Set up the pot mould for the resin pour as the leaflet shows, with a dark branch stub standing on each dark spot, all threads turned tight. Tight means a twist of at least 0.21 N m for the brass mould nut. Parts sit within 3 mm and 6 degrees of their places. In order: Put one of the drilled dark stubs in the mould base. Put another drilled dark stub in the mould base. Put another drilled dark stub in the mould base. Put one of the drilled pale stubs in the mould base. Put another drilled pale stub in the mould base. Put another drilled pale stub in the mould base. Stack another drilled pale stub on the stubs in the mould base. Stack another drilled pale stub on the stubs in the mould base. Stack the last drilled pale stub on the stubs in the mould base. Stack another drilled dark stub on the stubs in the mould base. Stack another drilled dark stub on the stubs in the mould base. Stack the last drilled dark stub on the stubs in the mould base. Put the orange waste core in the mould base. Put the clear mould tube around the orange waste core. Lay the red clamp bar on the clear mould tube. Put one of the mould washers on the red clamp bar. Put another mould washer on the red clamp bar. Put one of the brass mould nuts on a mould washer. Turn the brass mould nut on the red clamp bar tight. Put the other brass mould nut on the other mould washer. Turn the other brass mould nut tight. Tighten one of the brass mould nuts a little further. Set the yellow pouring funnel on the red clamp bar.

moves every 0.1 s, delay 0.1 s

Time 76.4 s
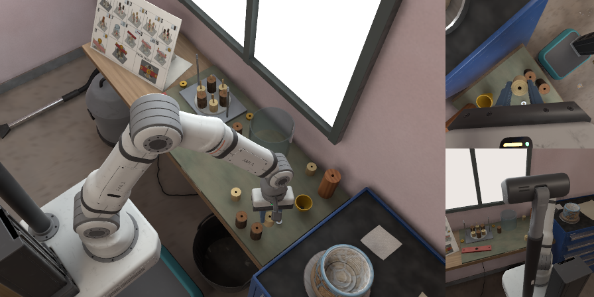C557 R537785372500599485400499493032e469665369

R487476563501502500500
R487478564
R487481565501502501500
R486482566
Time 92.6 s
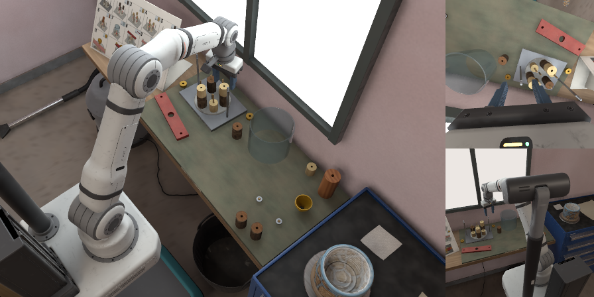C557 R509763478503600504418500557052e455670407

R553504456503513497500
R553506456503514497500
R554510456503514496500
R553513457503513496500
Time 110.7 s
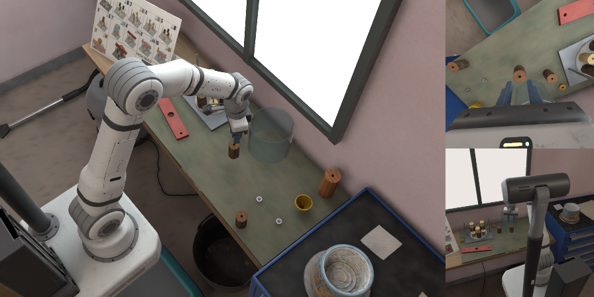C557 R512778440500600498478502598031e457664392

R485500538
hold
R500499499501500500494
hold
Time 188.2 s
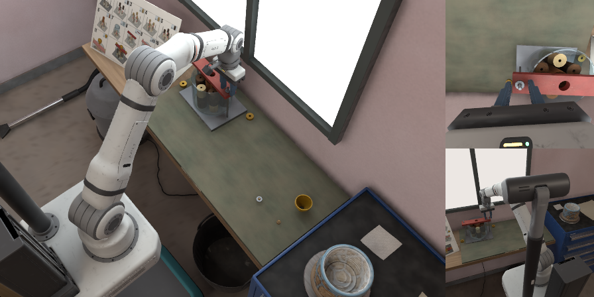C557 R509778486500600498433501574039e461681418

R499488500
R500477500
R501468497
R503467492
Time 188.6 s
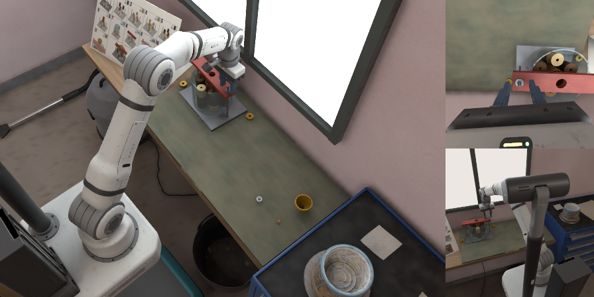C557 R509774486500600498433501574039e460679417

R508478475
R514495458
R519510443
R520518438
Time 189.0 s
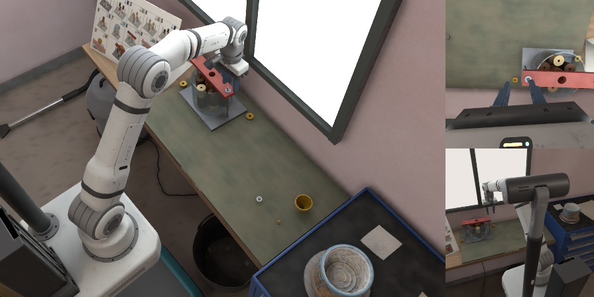C557 R512765477500600498433501574039e459674410

R519524436
R519527436
R519529436
R518529437
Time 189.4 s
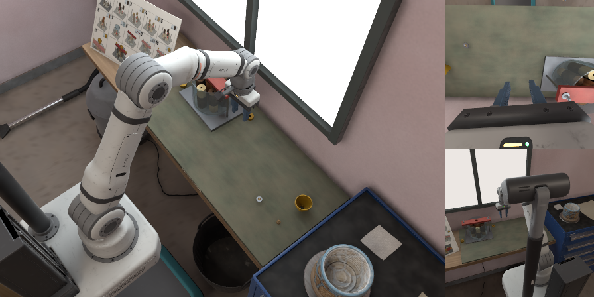C557 R520774452499600499433500574039e461669399

R517530437
R517530438500500499500
R518531438
R517531440
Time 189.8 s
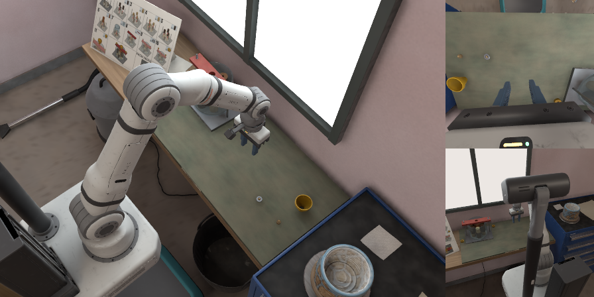C557 R525785430499600499433500574039e467668390

R515530446
R514526455
R511520468
R507514480
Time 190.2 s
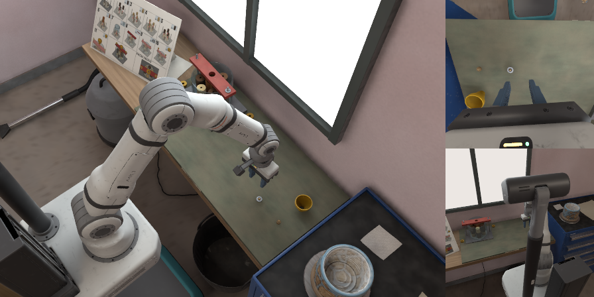C557 R532798405499600499433500574039e475671383

R503507491
hold
hold
hold
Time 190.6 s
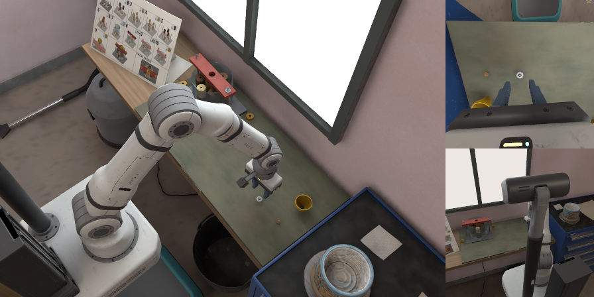C557 R534802400500600499433500574039e478672381

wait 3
R500500500
hold
hold
R500510500
R500520500
R500529500
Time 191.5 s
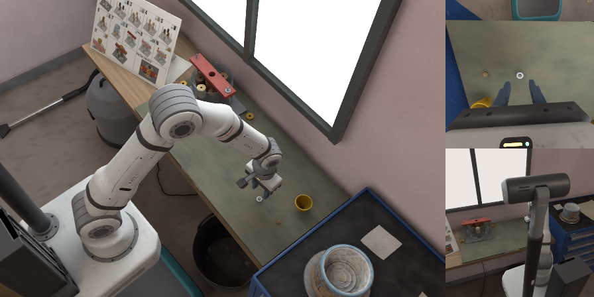C557 R534804400500600499433500574039e479673381

R500529500
R500525500
R500518500
R500511500
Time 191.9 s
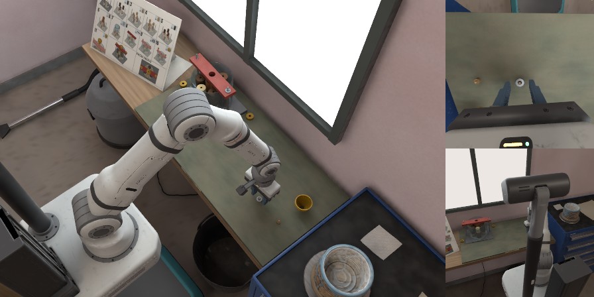C557 R534815400499600499433500574039e485679383

R500505500
hold
R500500500
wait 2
R500500500500500500497
hold
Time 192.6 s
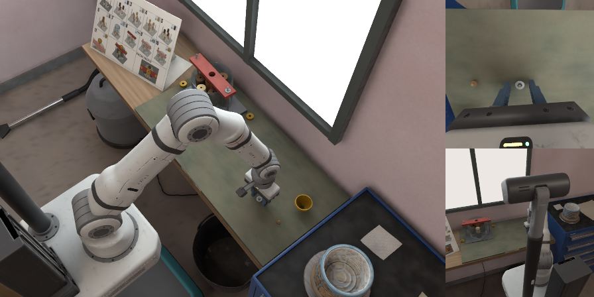C557 R534817400500600499433500574039e487681384

hold
R500500500500500500497
hold
R500500500500500500497
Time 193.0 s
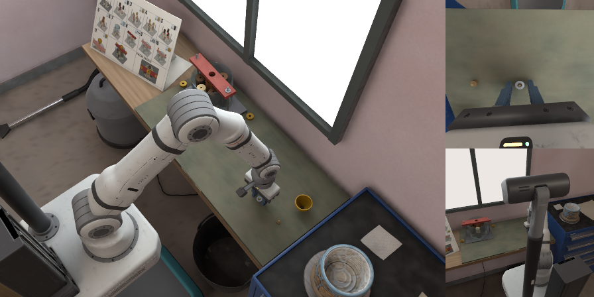C557 R534817400500600499433500574033e487681384

hold
R499499499500500500497
hold
R500500500500500500497
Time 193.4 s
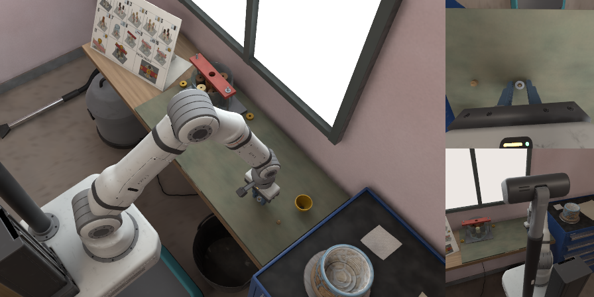C557 R534817400500600499433500574027e487681384

hold
R500500500500500500497
hold
R500499500500500500497
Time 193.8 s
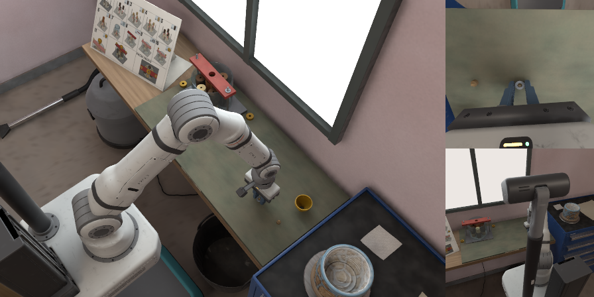C557 R534817400500600499433500574021e487681384

R500500500
R500500500500500500497
R500494500
R500483501
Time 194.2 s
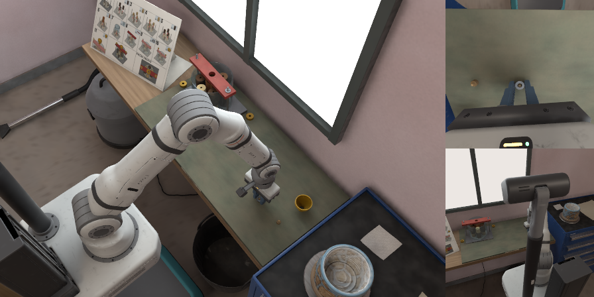C557 R534817400500600499433500574020e487681384

R498470509
R493460521
R488456536
R482459547
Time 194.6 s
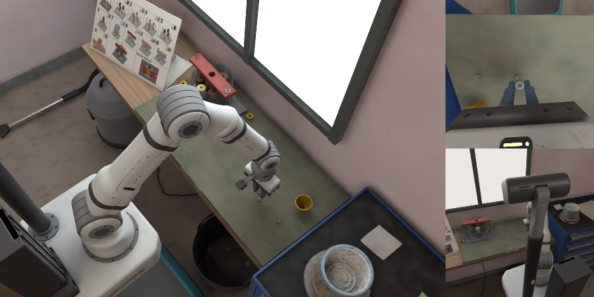C557 R534809402500600499433500574020e480675384

R478465554
R475470557
R474474558
R473476559
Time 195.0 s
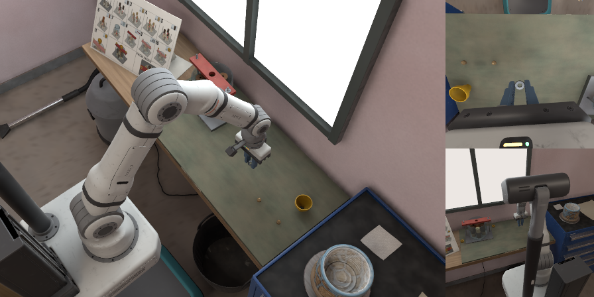C557 R527794421500600499433501574020e469669390

R473479559
R473480560
R473481560
R473482560
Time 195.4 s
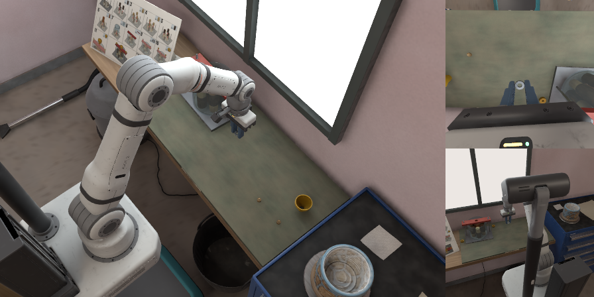C557 R516784444500600498433501574020e461668398

R473483561
R472483561
R472484561
R473484561
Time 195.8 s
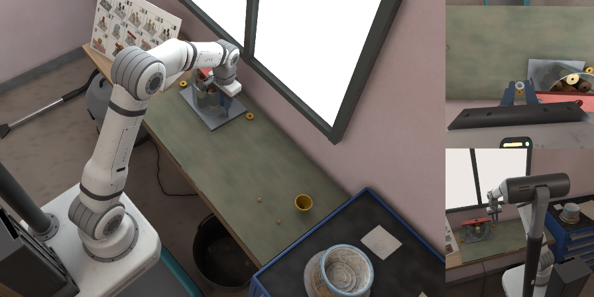C557 R506777469500600498433502574020e456671409

R473485561
R473486561
R473487561
R473488562
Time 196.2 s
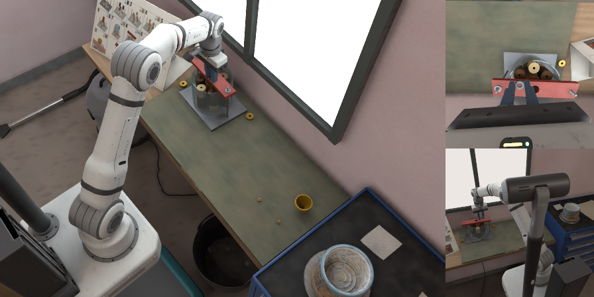C557 R494770496500600498433502574020e453679421

R475490558
R479493551
R485497538
R491502524
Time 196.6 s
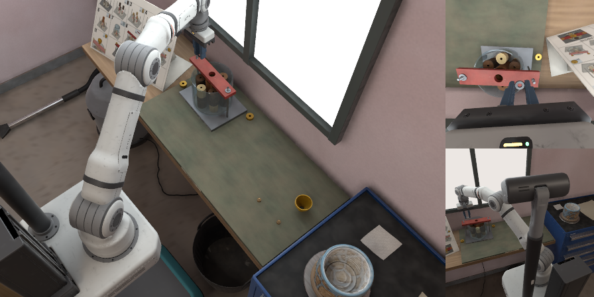C557 R484766520501600498433502574020e450692436

R495504512
hold
hold
hold
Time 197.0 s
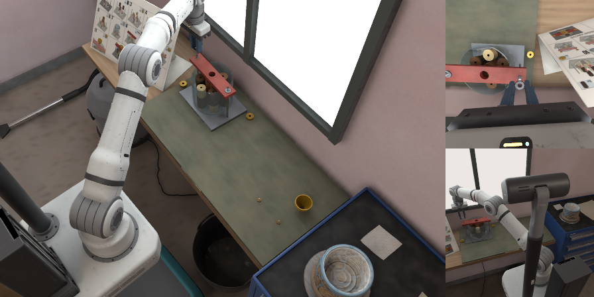C557 R482767527501600498433502574020e450699441

hold
hold
R500500500
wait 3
R500506500
R500512500
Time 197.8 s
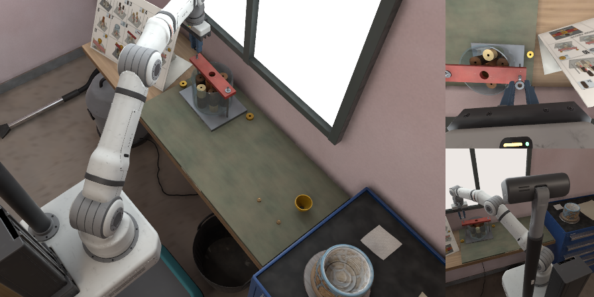C557 R482767526501600499433501574020e450699441

R500516500500500501500
R500514500
R500511500
R500509500
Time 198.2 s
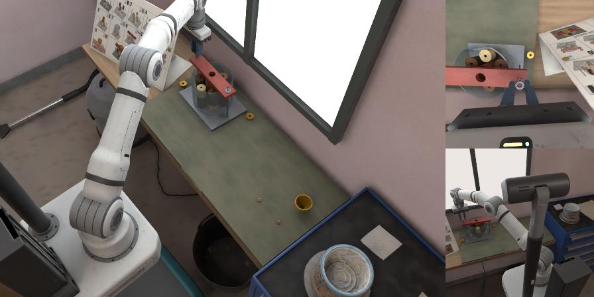C557 R482772527500600499433501574020e450700441

R500510500
R500511500
R500509500
R500506500
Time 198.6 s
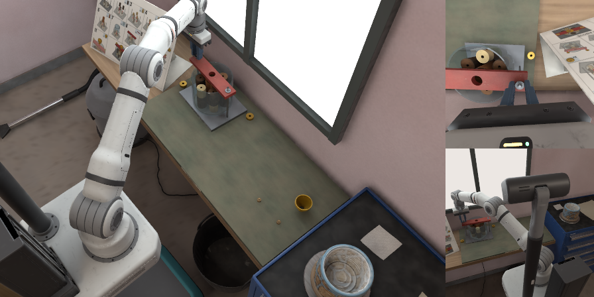C557 R482777527500600499433501574020e450701442

hold
hold
hold
hold
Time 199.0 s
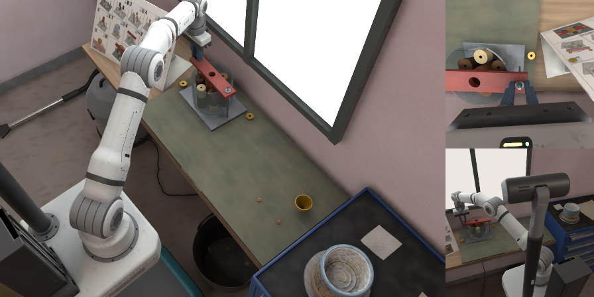C557 R482778527500600499433501574020e450702442

hold
R500499500500500500516
hold
hold
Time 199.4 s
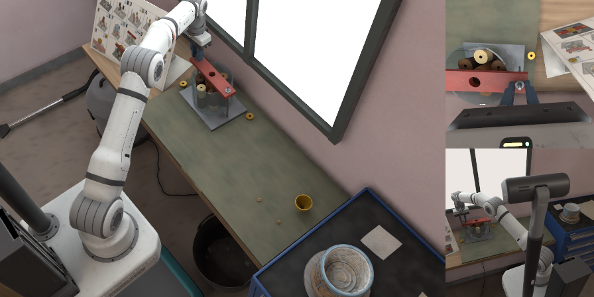C557 R482778527500600499433501574026e450701442

hold
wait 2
R500495499
R500486499
R499475499
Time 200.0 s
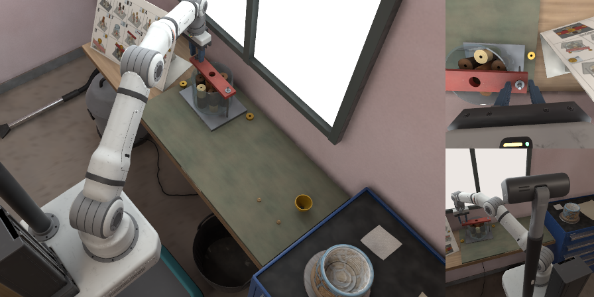C557 R482778527500600499433501574036e450701442

R497467499
R492472496
R483486491
R475506488502496498500
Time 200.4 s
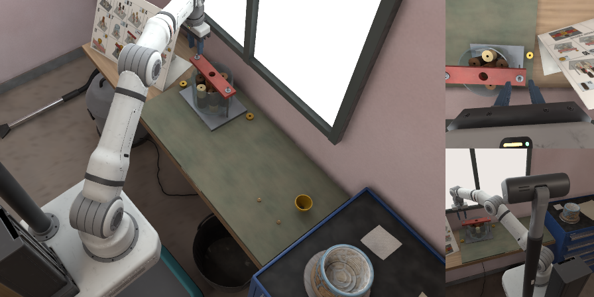C557 R481767526500600499433501574036e449698440

R468523487504489495500
R465537487508481491500
R465545488511475489500
R471547492514471488500
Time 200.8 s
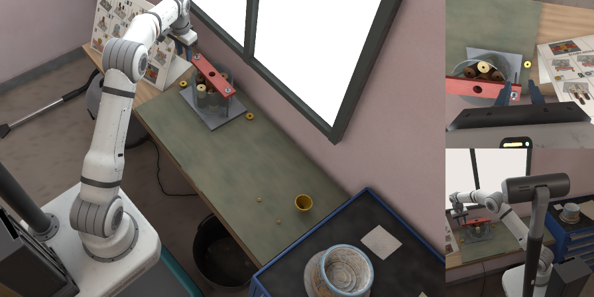C557 R469774521506600505424501564036e441687434

R480545499515470489500
R493542506514473492500
R505538511512480495500
R511531512508487497500
